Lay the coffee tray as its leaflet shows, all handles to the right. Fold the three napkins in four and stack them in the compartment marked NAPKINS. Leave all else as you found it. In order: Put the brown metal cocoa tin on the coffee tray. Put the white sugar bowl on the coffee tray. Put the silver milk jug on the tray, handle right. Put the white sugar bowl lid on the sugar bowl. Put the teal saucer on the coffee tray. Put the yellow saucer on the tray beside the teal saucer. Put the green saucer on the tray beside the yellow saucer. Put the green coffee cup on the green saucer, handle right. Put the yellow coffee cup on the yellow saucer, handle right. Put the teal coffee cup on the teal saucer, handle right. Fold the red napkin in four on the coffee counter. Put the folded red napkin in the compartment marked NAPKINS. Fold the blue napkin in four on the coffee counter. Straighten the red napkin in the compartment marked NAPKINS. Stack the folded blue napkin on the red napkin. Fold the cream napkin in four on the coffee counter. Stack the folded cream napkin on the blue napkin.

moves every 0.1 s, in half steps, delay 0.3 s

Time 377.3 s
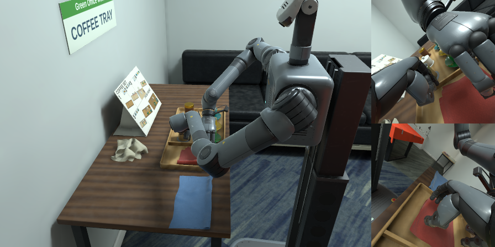C529 R529699555498599483487483402046t517516623i526578625m506578625r485578621e592603623 L501697566503598520487521403000t523456581i523453624m506456575r487460567e523646451

R498492464506500497500 L497496448491500497500
R498494464506500499500 L495496448492500499500
R500494464508500499500 L495496448490502500500
R498492464508500497500 L497496448490502500500
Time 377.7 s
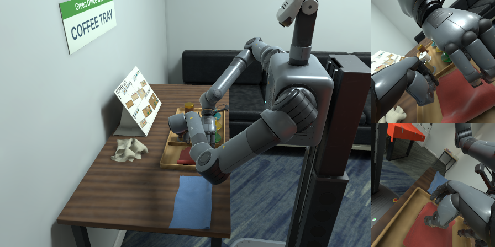C529 R529695548500599488486489402046t517516623i526578625m506578625r485578621e589603622 L501696554504599514487514402000t523456581i523453624m506456575r487460567e522645441

R498494466506500497500 L497494450492500499500
R499494468506500499500e477510494 L497496450491500497500
R499494470506500499500 L497496450489500498500
R498494474504500499500 L496496452492500499500
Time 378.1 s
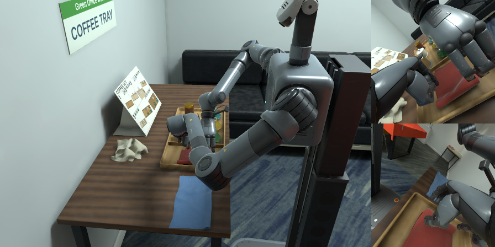C529 R529694540503600494486494401046t517516623i526578625m506578625r485578621e585606622 L500695543503600507487508401000t523456581i523453624m506456575r487460567e521643433

R500496478504500497500 L497496460494500499500
R501498484 L499496470494500499500
R500498490502500500500 L499498482
L499500492
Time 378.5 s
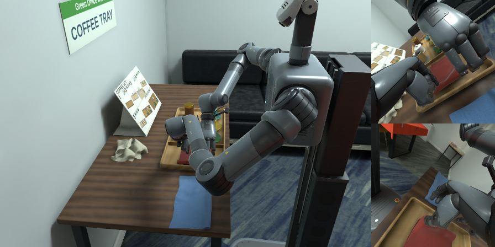C529 R528693534504600498486498401046t517516623i526578625m506578625r485578621e581608621 L499694532504600501487502401000t523456581i523453624m506456575r487460567e521641425

R500500500
hold
hold
hold
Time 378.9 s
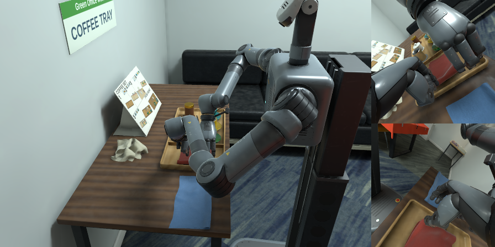C529 R528693532504600499486500401046t517516623i526578625m506578625r485578621e579610620 L499693528505600499487500401000t523456581i523453624m506456575r487460567e521640421

hold
R502500500
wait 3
Lt500499502i500497501m500500501
Lt499502516i502483504m500499511r500501505
Lt497519537i503462505m500486535r500499524
Lt494547539i504452500m500463545r499473549
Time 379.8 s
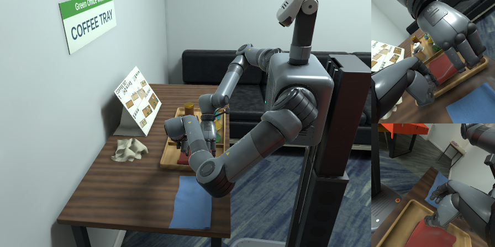C529 R529693532504600499486500401046t517516623i526578625m506578625r485578621e579610620 L499693528505600499487500401000t523456581i523453624m506456575r487460567e521640422

Lt495551524i504459495m500443535r496445548
Lt497538505m500458516r495437527
Lt499518498m500475502
Lm500488499r498481498
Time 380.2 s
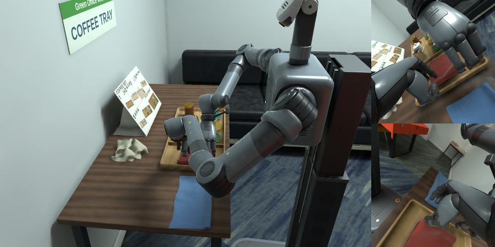C529 R529693532504600499486500401046t517516623i526578625m506578625r485578621e579610620 L499693528505600499487500401026t520473617i527418629m506443610r487458595e521640422

Lt500503499
hold
R499500492 L501500494t500495502i500504500m500508500r500505499
R497502480 L499502484t500489502i499509500m500512500r501511499
